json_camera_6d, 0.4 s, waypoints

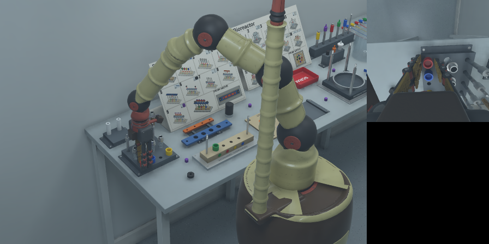R -154 149 2177, 1 81 59, -59 -47 65, 35. Base. Camera 1460, -1 -81 -59
{"arm": {"position": [-0.154, 0.149, 2.177], "rotation": [-0.805, 0.358, -0.473, -0.593, -0.470, 0.654], "gripper": 0.035}, "base": [0.000, 0.000, 0.000]}

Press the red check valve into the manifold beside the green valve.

{"arm": {"position": [-0.154, 0.149, 2.177], "rotation": [-0.806, 0.358, -0.472, -0.592, -0.471, 0.654], "gripper": 0.000}, "base": [0.000, 0.000, 0.000]}
